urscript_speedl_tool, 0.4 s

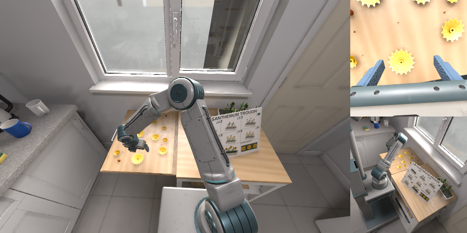R -220 689 393, 4 98 20, 99 -1 -15, 98. Base. Head 3 46. Camera 768, 0 72 70, 100 0 0

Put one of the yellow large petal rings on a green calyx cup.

speedl(in_tool([-0.062, -0.047, 0.105, -0.01, 0.00, -0.04]), a=5)
rq_move(29)
set_base([0.000, 0.000, 0.000])
set_head([0.00, 0.00])
